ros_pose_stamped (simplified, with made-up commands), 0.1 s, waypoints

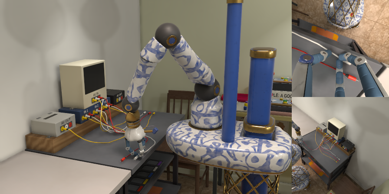R 328 168 15, -3 -18 -98, 18 97 -18, 16, tips 0 -34 147, 8 -1 143, -6 1 144. Base. Camera -211 1329 608, 38 -89 -25, -92 -39 -2
pose: {position: {x: 0.3280, y: 0.1679, z: 0.0147}, orientation: {x: -0.090, y: -0.992, z: 0.089, w: 0.007}}
gripper: {position: 0.0161}
thumb: {thumb_x: 0.0000, thumb_y: -0.0341, thumb_z: 0.1466}
index: {index_x: 0.0075, index_y: -0.0010, index_z: 0.1434}
middle: {middle_x: -0.0064, middle_y: 0.0007, middle_z: 0.1436}
base: {forward: 0.0000, left: 0.0000, turn_left: 0.000}

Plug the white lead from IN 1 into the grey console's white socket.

pose: {position: {x: 0.3282, y: 0.1677, z: 0.0155}, orientation: {x: -0.094, y: -0.992, z: 0.088, w: 0.007}}
gripper: {position: 0.0155}
thumb: {thumb_x: 0.0000, thumb_y: -0.0343, thumb_z: 0.1469}
index: {index_x: -0.0058, index_y: -0.0028, index_z: 0.1356}
middle: {middle_x: 0.0066, middle_y: -0.0032, middle_z: 0.1356}
base: {forward: 0.0000, left: -0.0006, turn_left: 0.000}
